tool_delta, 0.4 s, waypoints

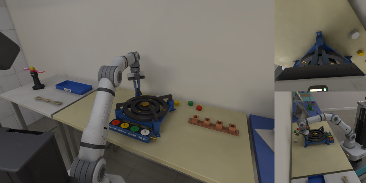R -16 457 977, 8 96 -29, 96 0 27, 12. Base. Camera 560, -2 43 90, 100 4 0

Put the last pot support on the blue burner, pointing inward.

R500500500500500500510 B500500500
